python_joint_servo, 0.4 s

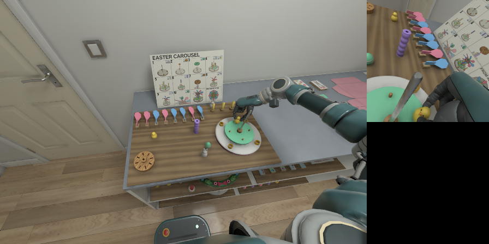R joints 69 70 -82 76 124 -62 -57, 522 -357 91, -16 12 -98, 61 79 0, 5, tips 15 32 124, 16 59 125, 7 45 63, -10 43 56, -22 42 51. Torso joints 753. Base. Camera 128 -17 618, 61 -9 -79, -15 -99 0
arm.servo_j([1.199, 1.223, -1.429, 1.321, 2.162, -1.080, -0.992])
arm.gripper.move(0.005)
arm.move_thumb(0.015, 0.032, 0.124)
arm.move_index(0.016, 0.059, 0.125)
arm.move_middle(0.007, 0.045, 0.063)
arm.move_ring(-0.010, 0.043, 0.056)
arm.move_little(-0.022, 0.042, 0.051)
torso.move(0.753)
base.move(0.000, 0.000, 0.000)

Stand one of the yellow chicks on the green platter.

arm.servo_j([1.179, 1.216, -1.428, 1.314, 2.166, -1.065, -1.007])
arm.gripper.move(0.000)
arm.move_thumb(0.017, 0.043, 0.121)
arm.move_index(0.018, 0.048, 0.121)
arm.move_little(-0.021, 0.042, 0.051)
